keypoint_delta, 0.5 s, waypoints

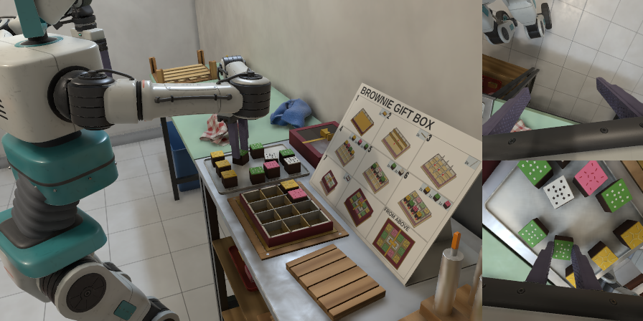R -46 578 1158, 0 100 0, -56 0 -83, 34. L -494 383 1351, 0 100 0, -72 0 69, 128. Base. Camera 620, -4 47 88, 100 8 0

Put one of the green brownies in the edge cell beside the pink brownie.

R504448491498500497502500505 L500500500
